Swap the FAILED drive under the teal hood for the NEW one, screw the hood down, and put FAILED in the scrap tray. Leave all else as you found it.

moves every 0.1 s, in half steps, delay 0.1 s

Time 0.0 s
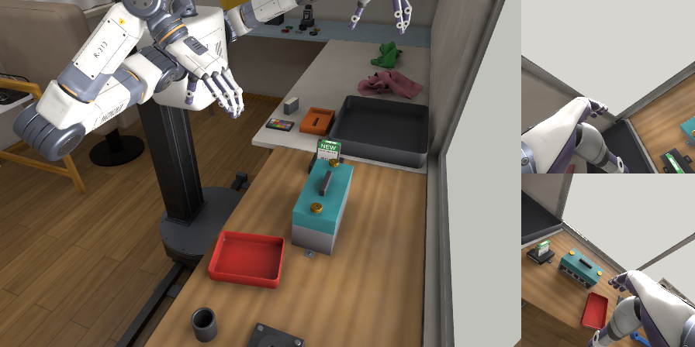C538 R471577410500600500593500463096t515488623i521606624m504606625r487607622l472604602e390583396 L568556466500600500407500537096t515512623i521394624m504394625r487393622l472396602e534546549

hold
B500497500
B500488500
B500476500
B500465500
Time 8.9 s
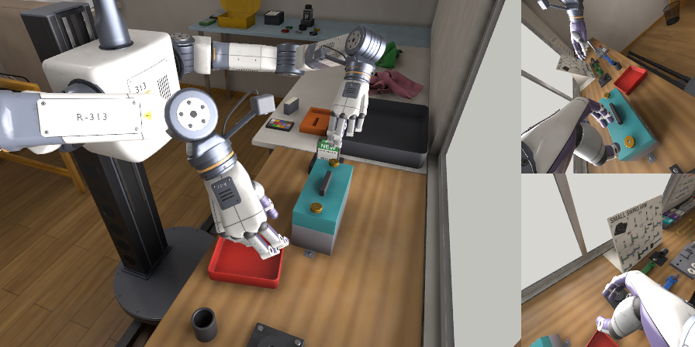C538 R499599340555575537510537408036t515521624i524572626m506572625r490540566l479539560e392542329 L543611428500600499541501591036t515479624i524428626m506428625r490460566l479461559e519592514

R471496462549530465500e414534490
R475498471554528462500e418542492
R479498479558528461500e424552492
R484498485560526460500e431562492
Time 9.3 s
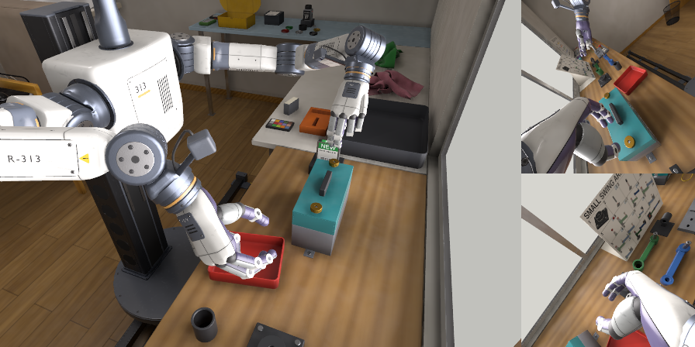C538 R496598335576547545507563423036t515521624i524572626m506572625r490540566l479539560e375551327 L543611428500600499541501591036t515479624i524428626m506428625r490460566l479461559e519592514

R483504488556522465500e441568492
R482518489549516475500e450578490
R476538488534508492500e464586489
R472562493519498505500e477592490
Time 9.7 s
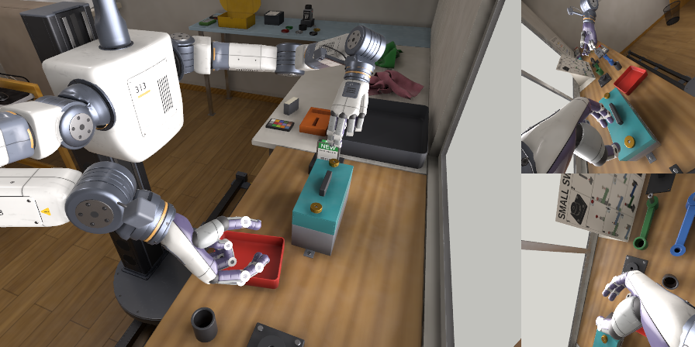C538 R492600333587517546512584446036t515521624i524572626m506572625r490540566l479539560e365565325 L543611428500600499541501591036t515479624i524428626m506428625r490460566l479461559e519592514

R474576505508488517500e490590490
R483578520501478522500e507590492
R496566531495470519500e526594488 Le502500499
R513546530485464514500e539596488
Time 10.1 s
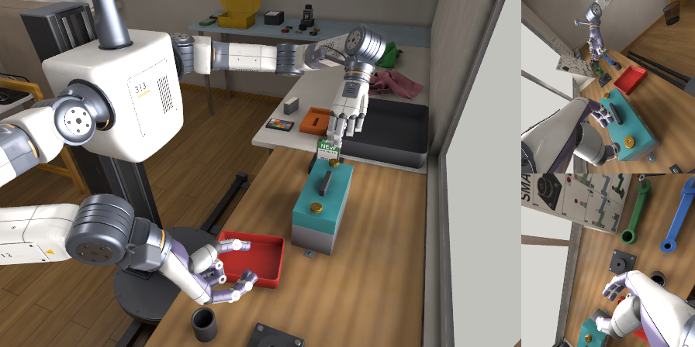C538 R488616337576527559509586449036t515521624i524572626m506572625r490540566l479539560e366583323 L543611428500600499541501591036t515479624i524428626m506428625r490460566l479461559e519592514

R533520527475460507500e562594488
R548506524465460504500e586588490
R558492524461462502500e601572494
R564482532461462502500e612556498
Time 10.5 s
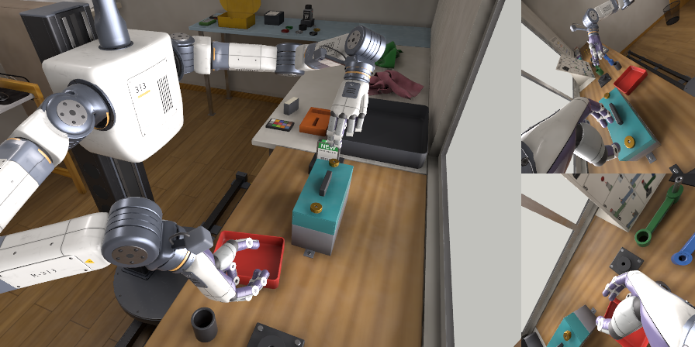C538 R496617342560541569521575437036t515521624i524572626m506572625r490540566l479539560e381600321 L543611427500600499541501591036t515479624i524428626m506428625r490460566l479461559e519592514

R567478545465464504500e617534502
R568482564472466506500e618518506
R566488583482468509500e614498509
R561494597487470510500e607482512
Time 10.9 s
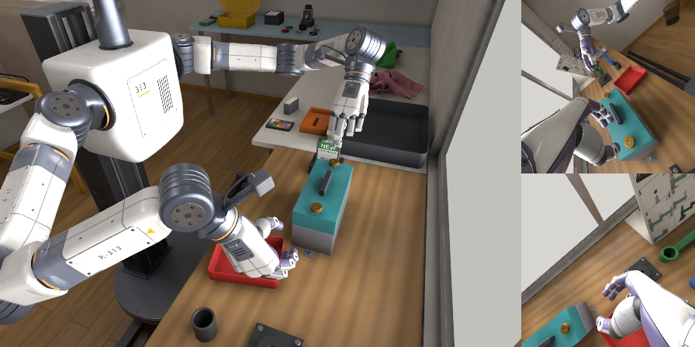C538 R510614356538558572536562431036t515521624i524572626m506572625r490540566l479539560e404604322 L543611428500600499541501591036t515479624i524428626m506428625r490460566l479461559e519592514

R553498600487474512500e598468513 L500500500
R545498599485476514500e592454515
R539496594482478513500e587448519
R533494583480478513500e580442522
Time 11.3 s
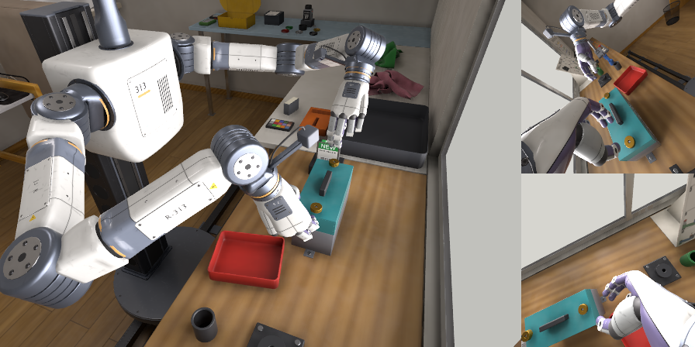C538 R517614373523567571541559431036t515521624i524572626m506572625r490540566l479539560e423596326 L543611427500600499541501591036t515479624i524428626m506428625r490460566l479461559e519592514

R526494573476480511500e576438528
R521494564473482511500e566430528
R517492552470486510500e560424530 Le500502500
R515490539467490510500e553422533
